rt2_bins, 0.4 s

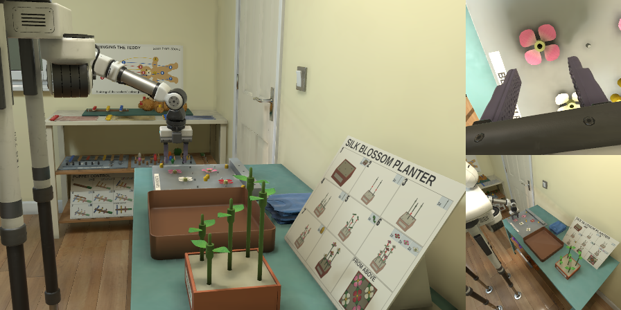R 535 343 68, 0 13 -99, 100 3 0, 55. Base. Camera 434 -1248 466, 19 95 -23, 98 -19 2

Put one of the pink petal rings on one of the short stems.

0 127 140 124 129 128 129 127 128 128 128
